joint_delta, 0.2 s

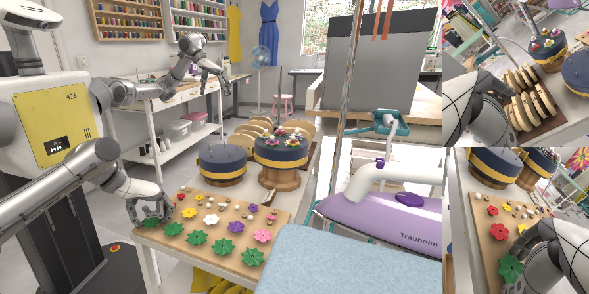R joints 55 52 -56 131 -129 74 -133, 444 -60 31, -1 0 -100, 77 64 -1, 48, tips 13 17 134, 26 82 136, 6 81 136, -11 43 71. L joints -10 79 50 113 -94 96 -168, 402 502 270, 0 0 -100, -100 0 0, 104, tips 9 10 133, 25 -112 135, 6 -113 135, -11 -113 131. Torso joints 576. Base. Camera 831 -468 452, -36 85 -38, 93 37 -5

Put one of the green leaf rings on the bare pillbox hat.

R500500500500500500500485t500508499i499497499m500498499r500500498 B500500500
